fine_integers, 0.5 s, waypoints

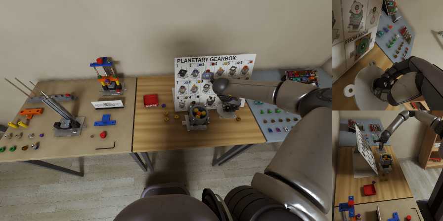R 492 -352 103, 1 0 -100, -2 -100 0, 20, tips 13 23 104, 17 55 105, 3 56 105, -10 50 102. Base. Camera 122 -7 669, 55 -4 -83, -7 -100 0
49234,-35246,10332,31375,-311,90,2002,1293,2296,10387,1724,5533,10497,282,5583,10485,-1027,5024,10231,0,0,0

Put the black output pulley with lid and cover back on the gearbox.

47993,-25223,16888,31414,-171,-22,445,1392,3796,9987,1724,4533,10297,382,5083,10385,-1028,5016,10232,-1,-1,-5
